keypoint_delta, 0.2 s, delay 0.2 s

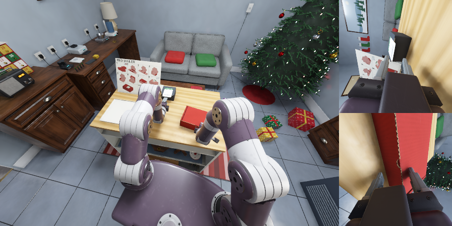R 221 692 402, 22 73 64, 24 -68 69, 71. L -33 663 645, 18 25 95, -5 97 -25, 36. Base. Head 21 52. Camera 1544, 0 78 62, 100 0 0

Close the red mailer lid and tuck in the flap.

R500499501501499501499506495 L500501513501501500500501501 B500500500 E499500
